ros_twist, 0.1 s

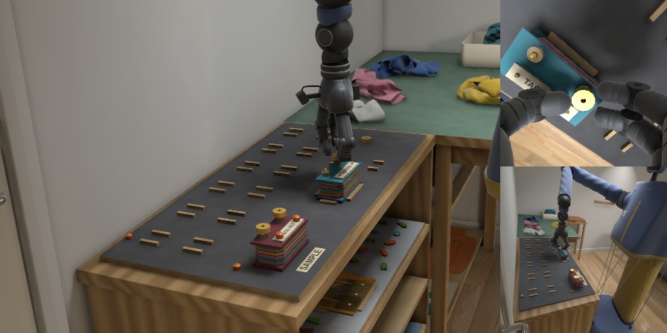R 592 -126 79, 0 0 -100, 76 -65 0, 24, tips 0 -24 159, 15 23 160, -15 22 160. Base. Camera -189 1099 617, 60 -72 -36, -78 -62 -6

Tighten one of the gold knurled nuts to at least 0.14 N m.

twist: {linear: {x: 0.001, y: -0.001, z: -0.003}, angular: {x: -0.01, y: -0.04, z: 1.16}}
gripper: {position: 0.024}
thumb: {thumb_x: 0.000, thumb_y: 0.000, thumb_z: 0.000}
index: {index_x: 0.000, index_y: 0.000, index_z: 0.000}
middle: {middle_x: 0.000, middle_y: 0.000, middle_z: 0.000}
cmd_vel: {linear: {x: 0.000, y: 0.000}, angular: {z: 0.00}}
